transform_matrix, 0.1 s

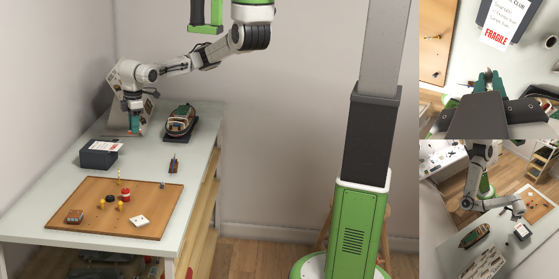R 749 67 990, 0 0 -100, 72 -69 0, 18. Base. Camera -148 1606 1692, 33 -86 -39, -93 -37 2
matrix: 0.695 0.719 0.004 0.749 0.719 -0.695 0.002 0.067 0.004 0.002 -1.000 0.990; gripper: 0.018
base: 0.000 0.000 0.000

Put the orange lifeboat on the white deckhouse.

matrix: 0.755 0.656 0.004 0.746 0.656 -0.755 0.001 0.010 0.004 0.002 -1.000 0.990; gripper: 0.015
